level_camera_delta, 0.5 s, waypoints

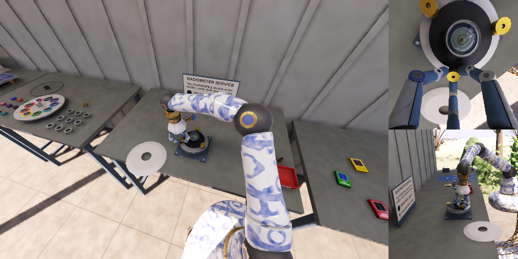R -69 583 455, 12 99 3, -7 3 -100, 23, tips 0 -19 145, 17 9 146, -17 10 145. Base. Head 17 48. Camera 672, 0 74 67, 100 0 0

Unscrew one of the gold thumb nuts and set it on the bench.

R501496499517630503501t500499500i500500500m499500500 B500500500 E499500
